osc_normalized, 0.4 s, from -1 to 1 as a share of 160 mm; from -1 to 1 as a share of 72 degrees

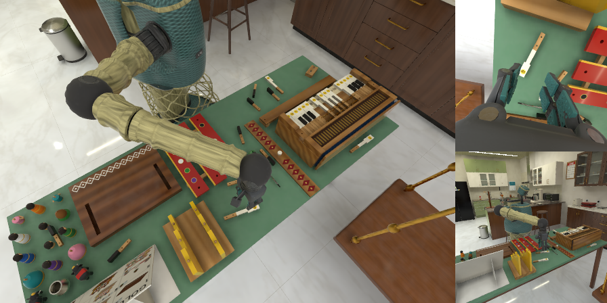R 802 -549 140, 0 1 -100, -90 44 1, 48. Base. Camera 873 -785 890, -27 41 -87, 85 53 -1

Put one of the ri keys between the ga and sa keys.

[-0.038, -0.177, -0.309, -0.002, -0.003, -0.106, 0.14, 0.000, 0.000, 0.000]
